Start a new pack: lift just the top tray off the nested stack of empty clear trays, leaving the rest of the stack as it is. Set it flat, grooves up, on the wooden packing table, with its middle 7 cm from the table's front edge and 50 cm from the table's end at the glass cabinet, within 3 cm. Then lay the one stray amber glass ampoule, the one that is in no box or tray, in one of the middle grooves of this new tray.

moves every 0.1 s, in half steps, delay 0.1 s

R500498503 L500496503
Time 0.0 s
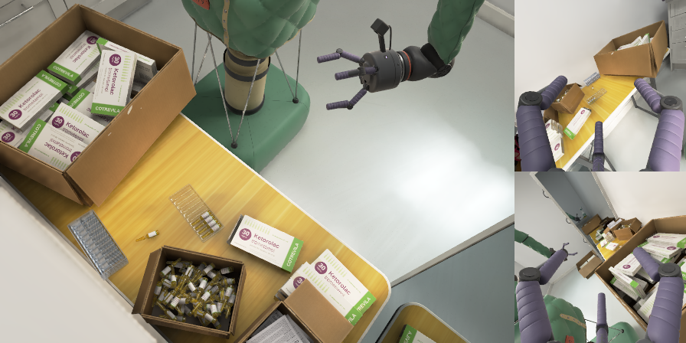C563 R420644434559507420419503441102e411566523 L550664383404507474474500597102e595576420

R500496503
hold
Re505504503 Le494502505
Re511510507 Le490504510
Re516514510 L500496503e486506514
R500494503e520516512 Le484506518
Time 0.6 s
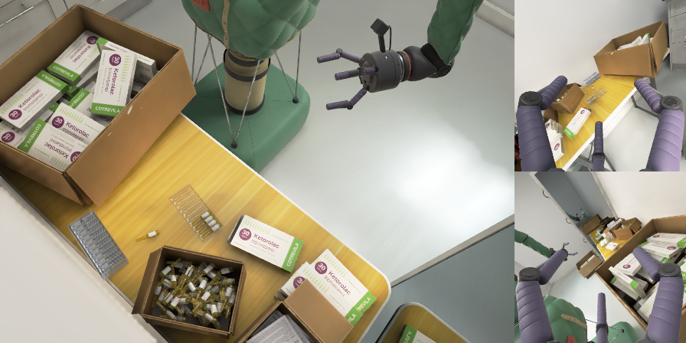C563 R420644434559507420419504441102e412567524 L549664383404507474474499597102e595576420

Re524518514 Le482508520
Re526522515 Le481510521
Re528526516 Le478512523
Re527526517 Le478514526
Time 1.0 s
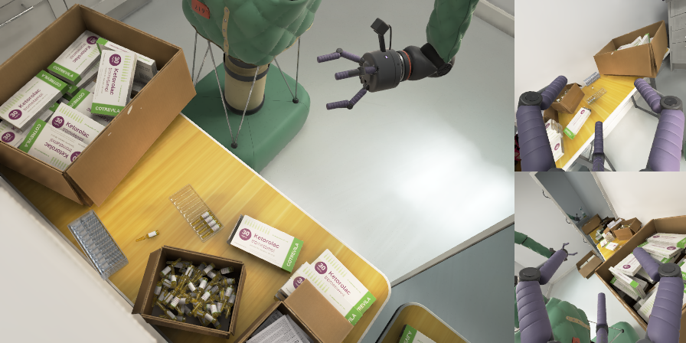C563 R420643434559507420419503441102e416570527 L549664383404507474474500597102e591578424

Re527528517 Le476516528
Re528532518 Le474518529
Re528534518 Le474520529
Re527532517 Le476520528
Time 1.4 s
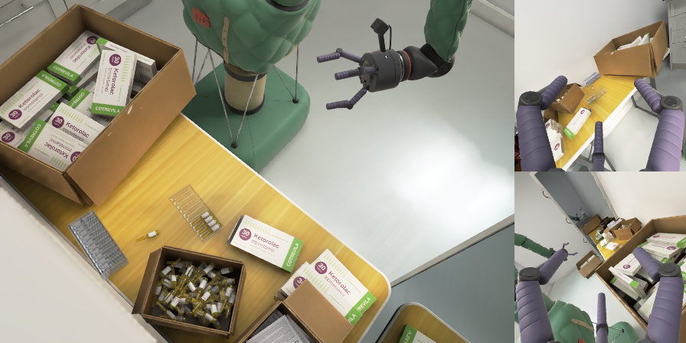C563 R420643434559507420419503441102e420573529 L549664383404507474474500597102e589579428

R501498504e526530515 Le478518526
Re521528513 Le479518522
Re516526510 Le484516518
R501500502e512522508 Le487516516
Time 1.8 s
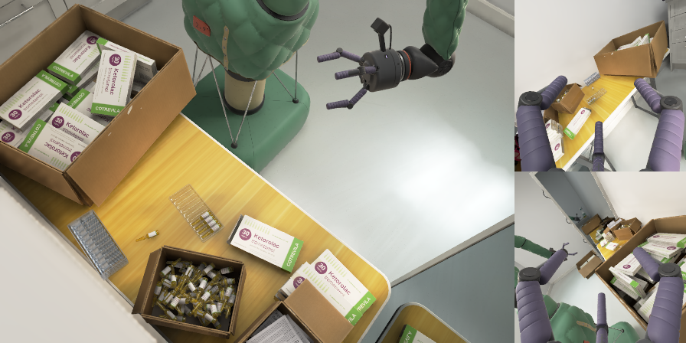C563 R420643434559507420419503441102e424578532 L549664383404507474474500597102e585582432

Re509518505 L501498502
L501498502
hold
R500498503
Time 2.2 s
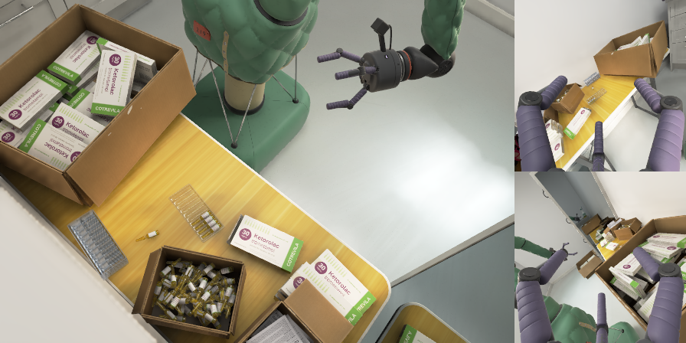C563 R420643434559507420419503441102e426581533 L550664383404507475474500597102e583584434

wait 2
L492500496499500498460
L480502488499498496460
L457504473500498490460
L436508457499496486500
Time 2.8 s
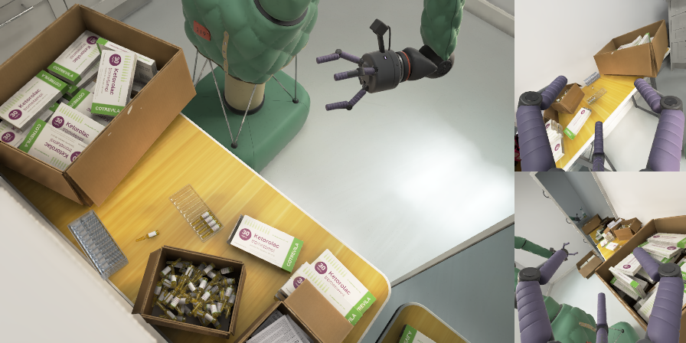C563 R420643434559507420419503441102e426581533 L549664382404508474474500597102e583584434

L415510443499496480500
L400514432498494476460
L392514426497494474460
L390516423497494474460
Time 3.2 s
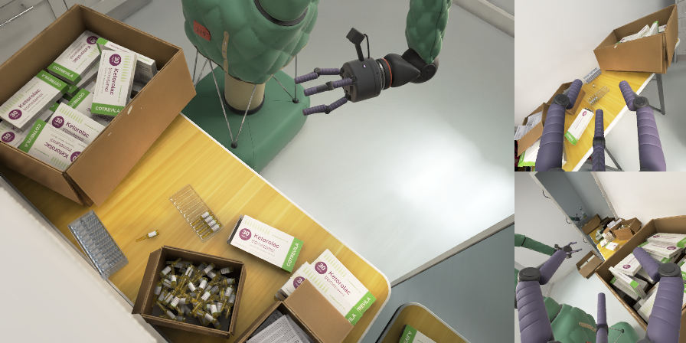C563 R420643434559507420419503441102e426581533 L537666374405516473473503596062e578582434

L388516421498492473460
L388516421498492473460
L387514422497492471460
L388514421497492471476
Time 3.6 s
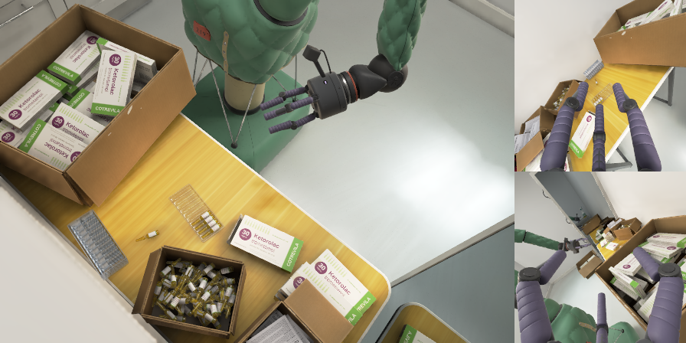C563 R420644434559507420419503441102e426581533 L519669361409529470471508595034e573581431

L388514421496492473500
L388514421497494474500
L388514421497494474500
L388514421498494473500
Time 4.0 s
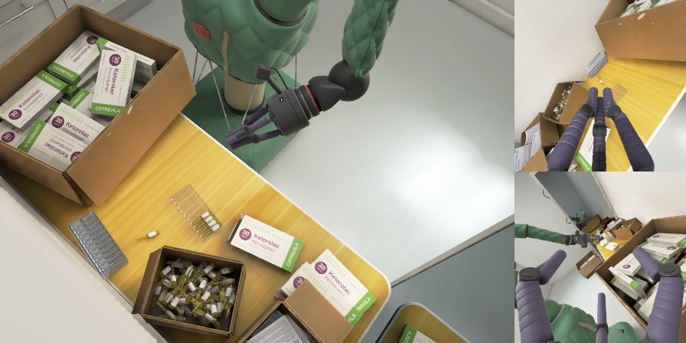C563 R420644434559507420419503441102e427581533 L499673347416543466470514594010e565583424

L388514421498492473500
L387514422496492473500
L387514420496492473500
L388514421496492473500
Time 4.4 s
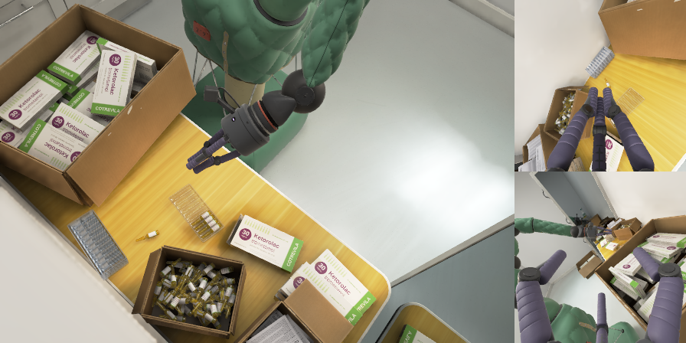C563 R420644434559507420419503441102e427581533 L481676335425555464469520593010e555586416

L396514425495492475500
L407512429497494477500
L418512435497494477500
L429512439497494477500
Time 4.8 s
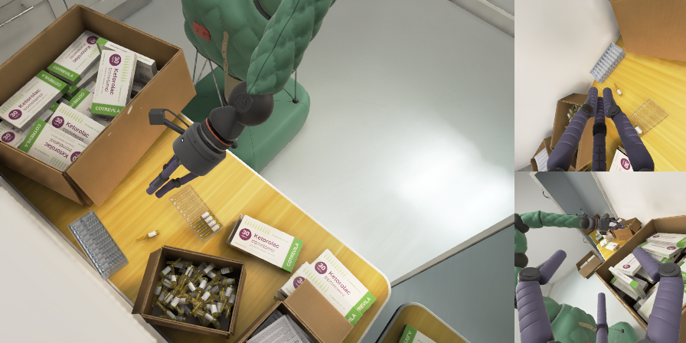C563 R420644434559507420419503441102e427581533 L467679325433563461470524592010e546590409

L437514443495494478500
L441514445496494480500
L442518442497494477500
L439520439497494474500
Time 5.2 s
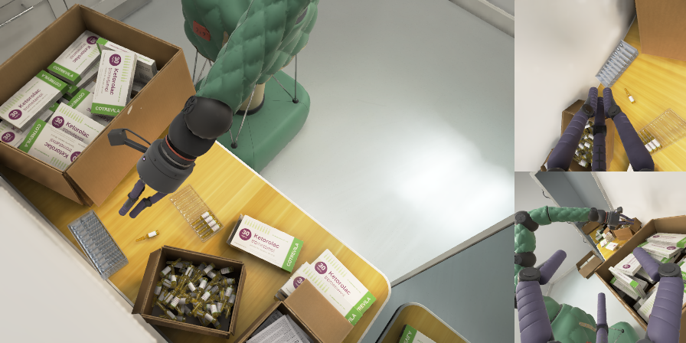C563 R420644434559507420419503441102e427581533 L456681315442570459471529591010e536596403

L447520445495492475500
L460514455496494480500
L477508472
hold
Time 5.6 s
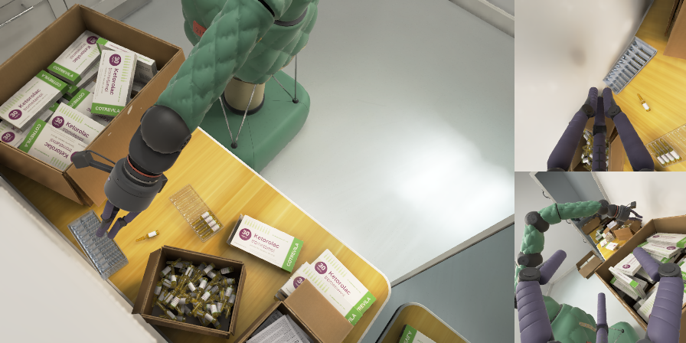C563 R420644434559507420419503441102e427581533 L447685307453577457472534590010e524604398

L499498496499498498500
L500496500
hold
hold
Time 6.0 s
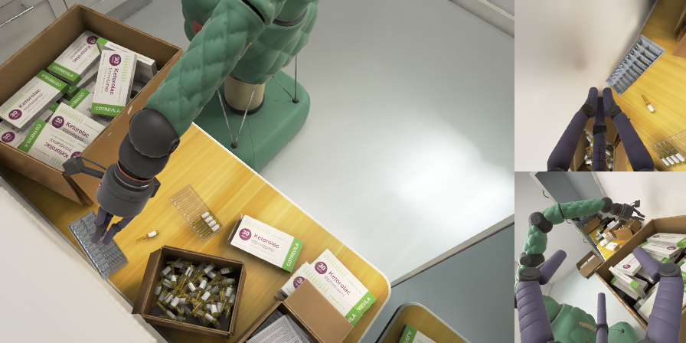C563 R420644434559507420419503441102e427581533 L445686305455578456472535589010e522606397

L499508496
L500522490
L498546478500502500500
L497564468
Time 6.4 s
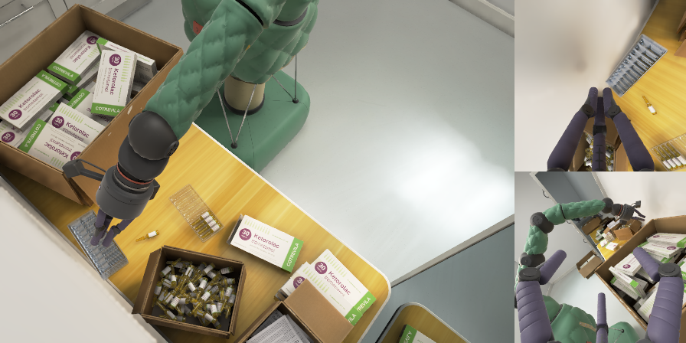C563 R420644434559507420419503441102e427581533 L445688304455578455472535589010e522607396

L497576461500504500500
L495580460
L495572468
L495562475
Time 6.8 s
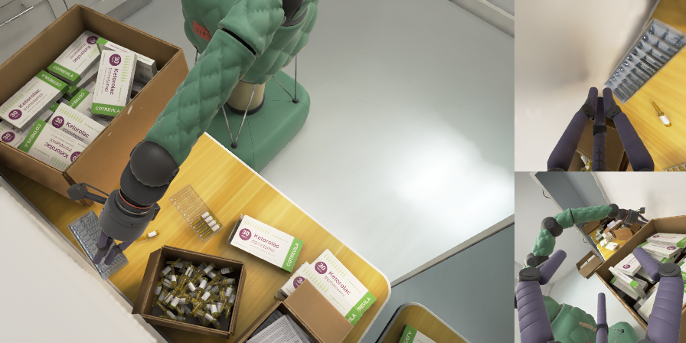C563 R420644434559507420419503441102e427581533 L444700298455578457474535590010e518617392

L496544485
L498532494
L499520498
L501512502
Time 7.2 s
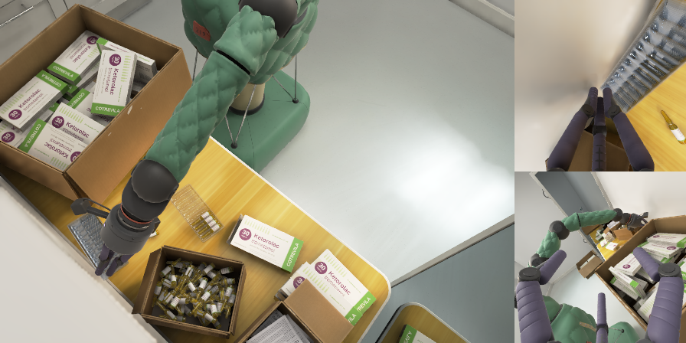C563 R420644434559507420419503441102e427581533 L443708295454578457474535590010e516626389

hold
hold
hold
L501498502
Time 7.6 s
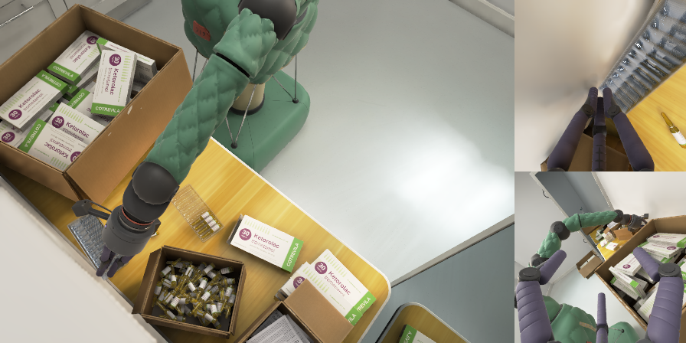C563 R420644434559507420419503441102e427581533 L443709295454578456474535590010e516626388

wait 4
L503496503
L503494503
hold
hold
hold
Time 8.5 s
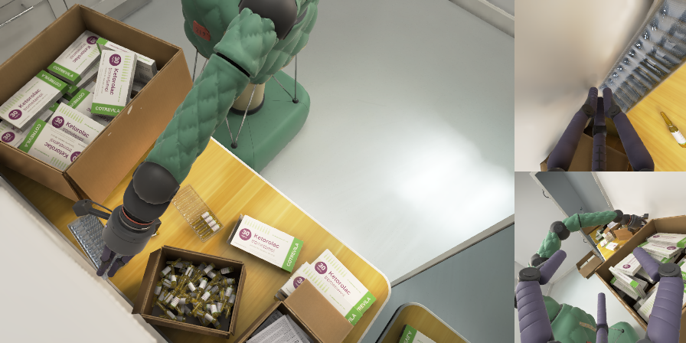C563 R420644434559507420419503441102e427581533 L444709295454578456474535590010e516626388

hold
L498498501500502500500
L498502501
L504502505
L509502508
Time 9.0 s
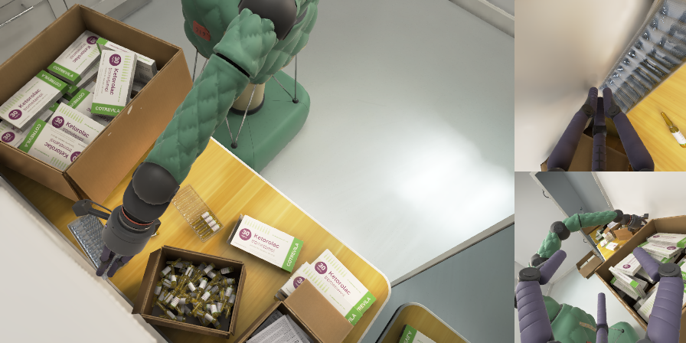C563 R420644434559507420419503441102e427581533 L443709295454578457474535590010e516626388

L513500513
L514500514
L512498511
L508494506
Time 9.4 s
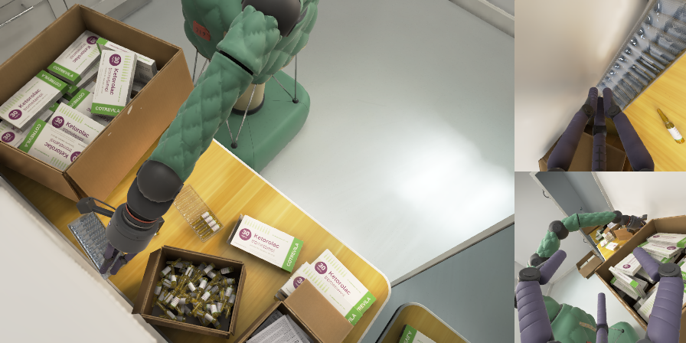C563 R420644434559507420419503441102e427581533 L445709296454577457474535590010e517625389

L500492500
L495490497
L488490492499500498500
L487492490
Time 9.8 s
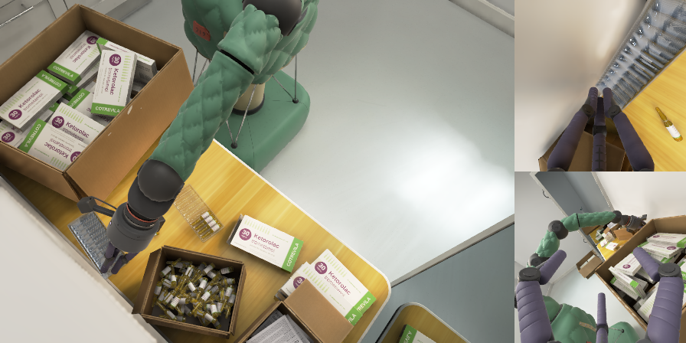C563 R420644434559507420419503441102e427581533 L445709296454578457475535590010e518624389

L491500492
L495504497
L499504498
hold
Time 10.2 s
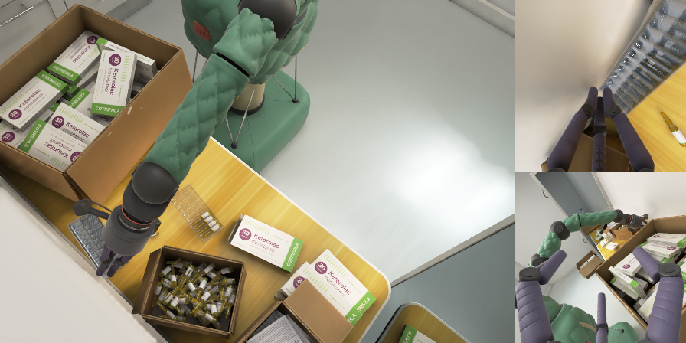C563 R420644434559507420419503441102e427581533 L443709295455578457475536590010e516626388

hold
L501498502500500500490
hold
hold
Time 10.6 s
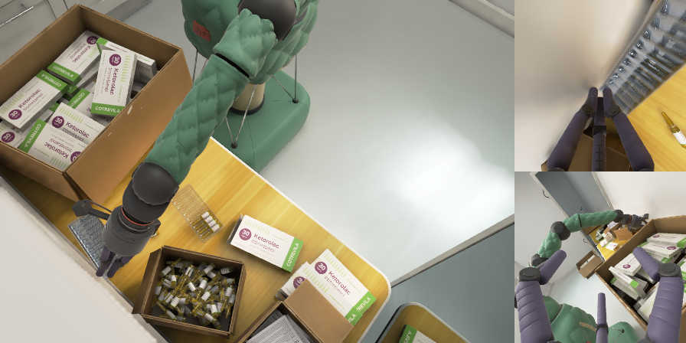C563 R420644434559507420419503441102e427581533 L443709295455578457475536590009e516627388

hold
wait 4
L501500502
L503500503501500502500
L506502508
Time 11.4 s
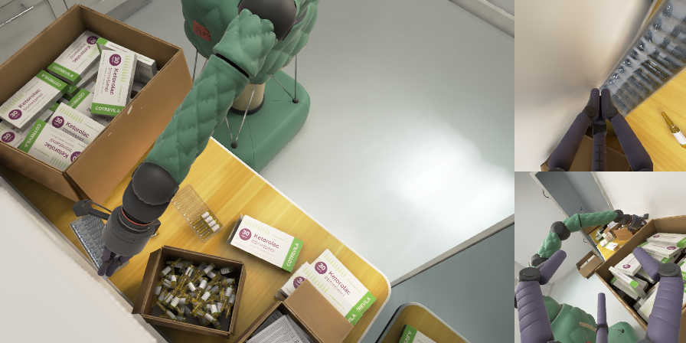C563 R420644434559507420419503441102e427581533 L443709295455578457475536590004e516627388

L512502511
L514502514
L514502514
L512500511
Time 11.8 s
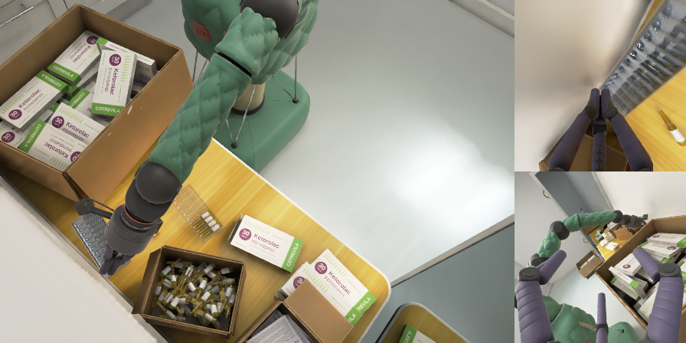C563 R420643434559507420419503441102e427581533 L445709296454577457474535590004e518625389

hold
hold
hold
hold
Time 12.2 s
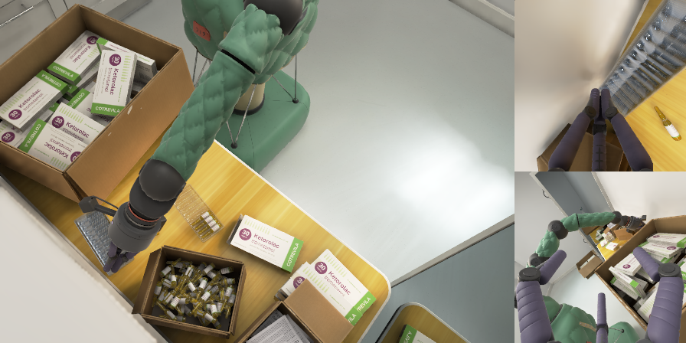C563 R420644434559507420419503441102e427581533 L446709297454578457474535590004e518624389

L501496502500500500500
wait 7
L501496502500500500510
L501496502500500500504
hold
hold
hold
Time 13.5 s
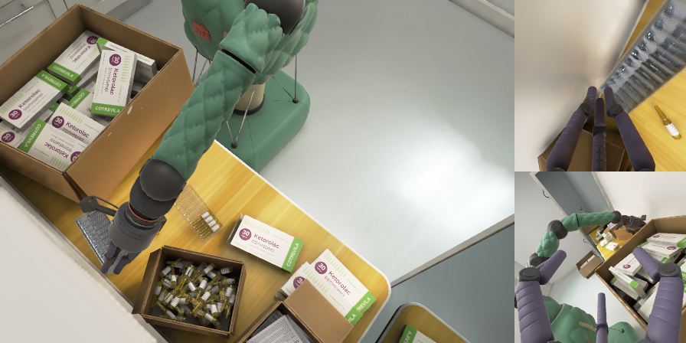C563 R420643434559507420419503441102e427581533 L446709297454577457474535590015e518624389

L498500501
L495496497499502498500
L489496493
L487498490
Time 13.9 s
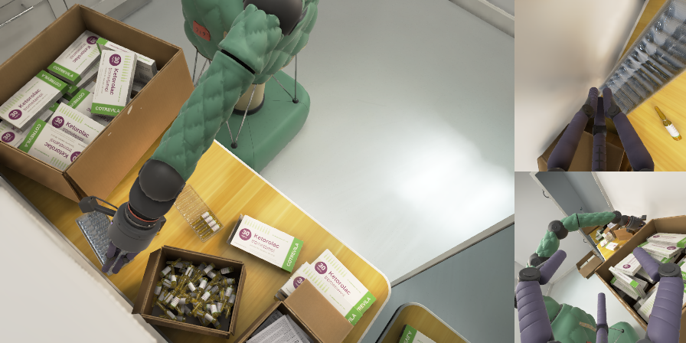C563 R420644434559507420419503441102e427581533 L445709297454578457475535590010e518624389

L489502493
L493504495
hold
L500506500
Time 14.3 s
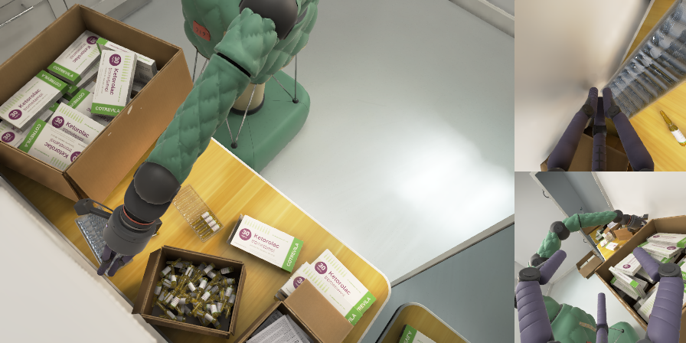C563 R420643434559507420419503441102e427581533 L444709295454578457475535590009e516626388

hold
L501506502502500499490
hold
hold
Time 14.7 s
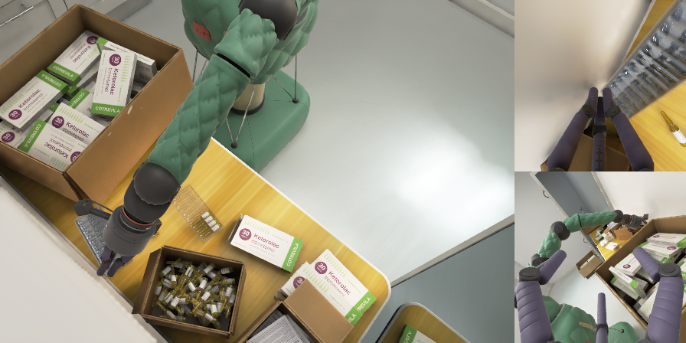C563 R420644434559507420419503441102e427581533 L444709295454578457475535590009e516627388

L500504503500500500500
hold
hold
hold
hold
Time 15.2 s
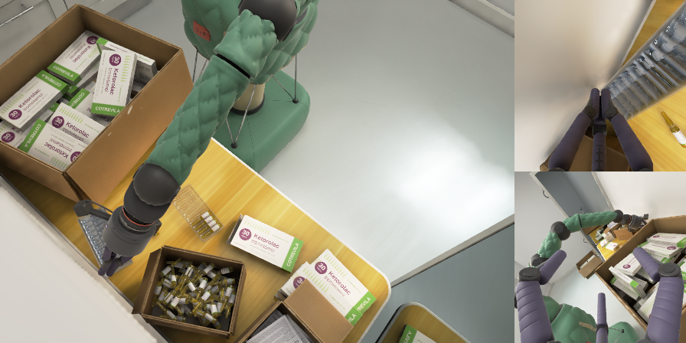C563 R420644434559507420419503441102e427581533 L443709295454578457475535590004e516627388

L505504506
L508504509
L510504512
L510504512502500499510
L509504511502500499504
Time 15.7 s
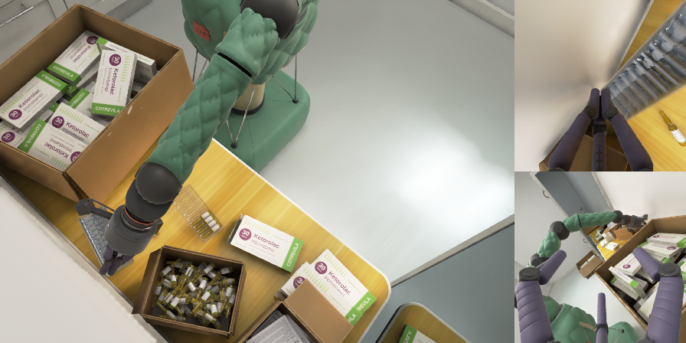C563 R420644434559507420419503441102e427581533 L444709296454578457475535590004e517626388

hold
hold
hold
L503504503
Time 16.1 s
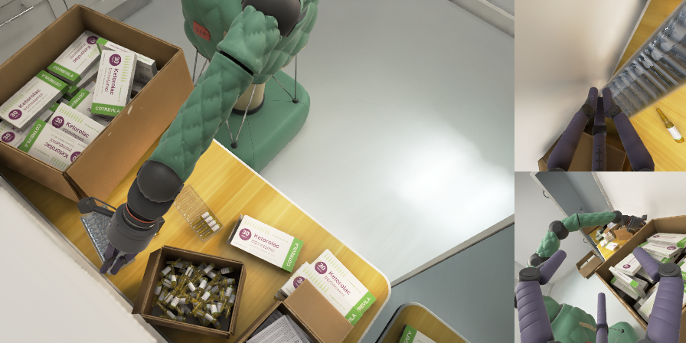C563 R420643434559507420419503441102e427581533 L445709296454578457475535590009e517625389

hold
L503498503
L501492502500502500500
L497488500500510500500
L492486496500516500500
hold
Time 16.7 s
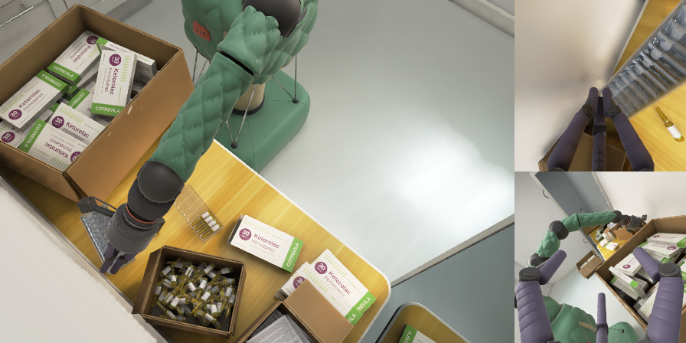C563 R420644434559507420419503441102e427581533 L445709296453578458477535591010e518625389

L494492499500510500500
hold
hold
hold
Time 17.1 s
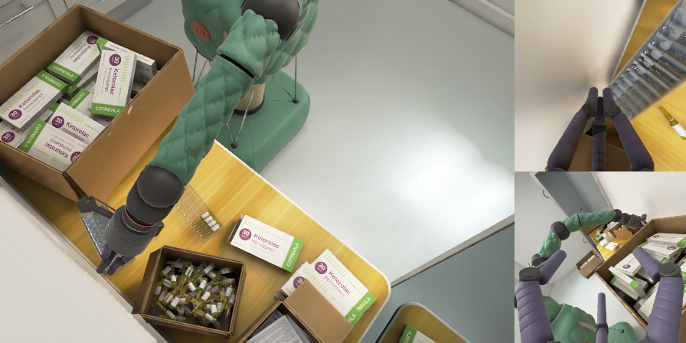C563 R420644434559507420419503441102e427581533 L444708296451578461482535592010e517627388

hold
L500498503500502500500
L498500504499504498500
L498504504
L498506504
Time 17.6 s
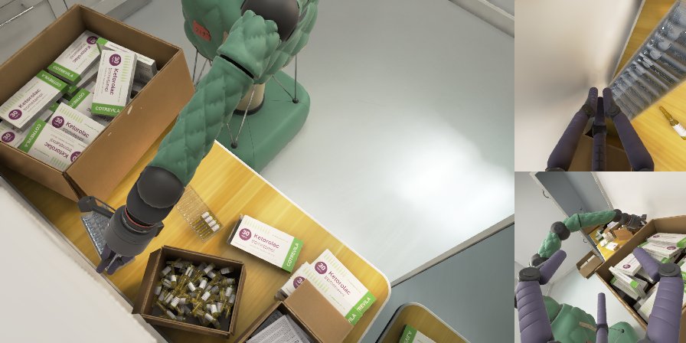C563 R420644434559507420419503441102e427581533 L443708296451578462484535592010e517627388

L500504503
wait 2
L500502503500500500495
L500502503500500500495
L500502503500500500495
